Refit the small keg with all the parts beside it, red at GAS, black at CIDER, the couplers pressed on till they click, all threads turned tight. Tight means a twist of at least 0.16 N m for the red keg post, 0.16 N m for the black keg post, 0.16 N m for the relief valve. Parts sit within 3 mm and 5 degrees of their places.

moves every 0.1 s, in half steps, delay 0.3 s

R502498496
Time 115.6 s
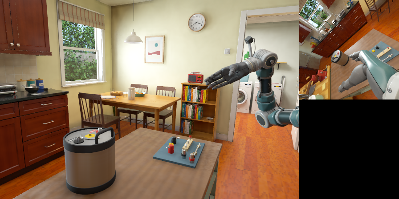C512 R572516450430533437446532578096t515488623i521606624m504606625r487607622l472604602e652564484

hold
Ri501500500r500489501l500498501
Ri502500500m501500500r500458494l502476507
Rm502500500r502436467l506446496
Rm502500500r503448447l507438468
Ri501500500r502475456l504462454
Rl502488462
Rl500500484
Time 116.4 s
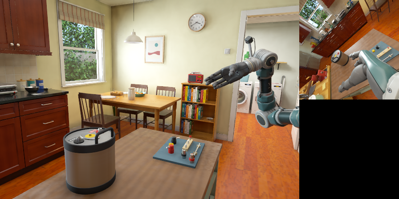C512 R572516450430533437446532578096t515488623i523605624m505606625r488564614l474578609e652564484

Rr500501495l501500495
R502496499
R503488497e497496497
R502474496l500500499e497482497
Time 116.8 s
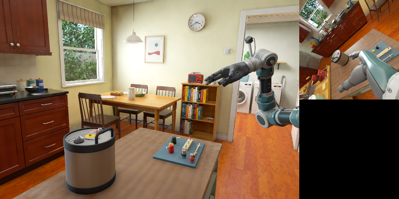C512 R572516450430533437446532578096t515488623i524605624m506606625r490539571l479539562e652564484

R502464496e497472497
R502456496e499462498
R502446496e501452502
R500444497e501448502
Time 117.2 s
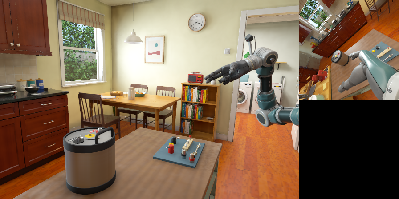C512 R572513450430533437446532578096t515488623i524605624m506606625r490540567l479539560e653561484

R502448499e500454500
R503454497e497462500
R502462496e496472498
R502462496e497470497
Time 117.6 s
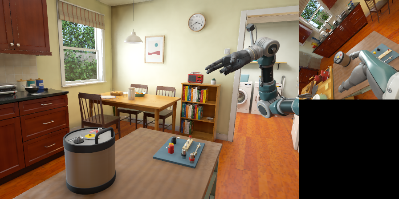C512 R572502450430533437446532578096t515488623i524605624m506606625r490540566l479539560e653550485

R502458496e497468497
R502454496e499462498
R502456496e497464500
R502462496e497470500
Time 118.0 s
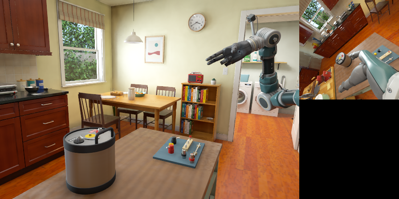C512 R572493450430533437446532578096t515488623i524605624m506606625r490540566l479539560e653541485

R502466496e499474498
R500464497e497474497
R502458496e497468497
R502456496e497464497
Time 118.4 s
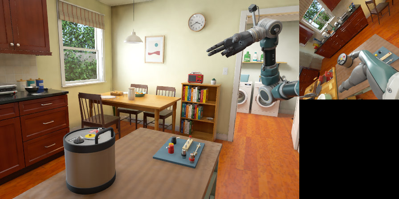C512 R572484450430533437446532578096t515488623i524605624m506606625r490540566l479539560e653532485

R503460497e495470497
R503468497e493482495
R502480496e493492495
Re497500497
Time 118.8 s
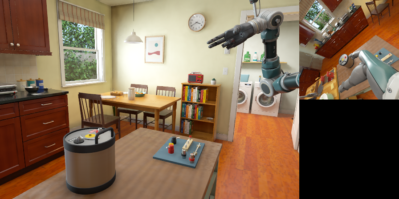C512 R572475450430533437446532578096t515488623i524605624m506606625r490540566l479539560e653523485

hold
hold
hold
hold
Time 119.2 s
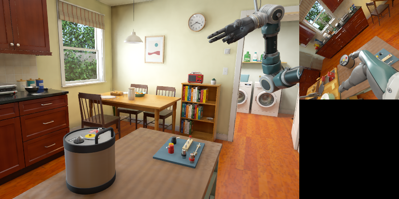C512 R572471450430533437446532578096t515488623i524605624m506606625r490540566l479539560e652519484

B503502498
B511505492
B521509484
B531514477
B540518471
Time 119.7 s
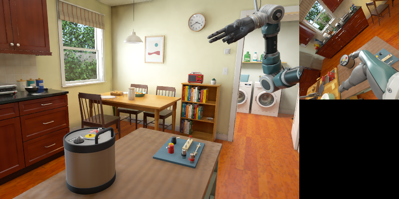C512 R572471450430533437446532578096t515488623i524605624m506606625r490540566l479539560e652519484

B546520466
B550522463
B552523461
B553522461
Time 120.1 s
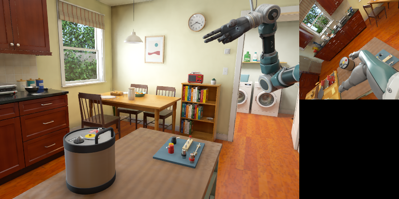C512 R566471452426533442451532581096t515488623i524605624m506606625r490540566l479539560e647519481

B552521462
B548520464
B542519468
B535516473
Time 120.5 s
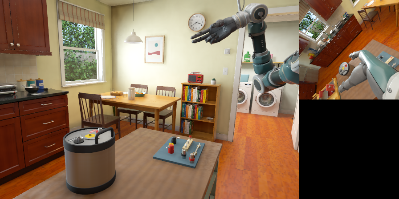C512 R552471457419533451461532586096t515488623i524605624m506606625r490540566l479539560e638519476

B527512480
B518508487
R504498498 B508504494
hold
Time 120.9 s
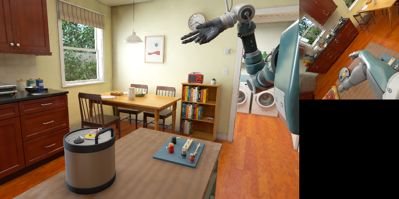C512 R542471463415533459469532590096t515488623i524605624m506606625r490540566l479539560e629519473

hold
hold
hold
hold
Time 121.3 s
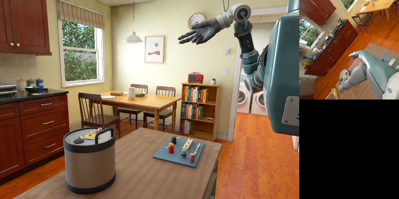C512 R540471464414533461472532590096t515488623i524605624m506606625r490540566l479539560e626520473

hold
hold
hold
hold
